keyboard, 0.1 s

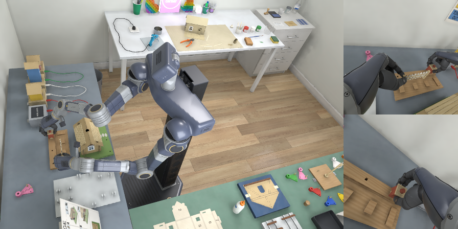R -510 1343 943, 0 100 0, -94 0 -33, 25, tips 15 26 124, 24 65 125, 6 66 125, -10 40 62, -21 39 57. L -383 1276 761, -27 64 72, 93 -1 36, 0, tips 16 -38 124, 17 -55 125, 6 -45 66, -10 -41 59, -22 -40 53. Base. Camera 2147, 13 74 66, 99 -17 0

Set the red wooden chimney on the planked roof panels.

R> r10 x15 little -1 0 -2 L> d21 r9 w2 i3 q1
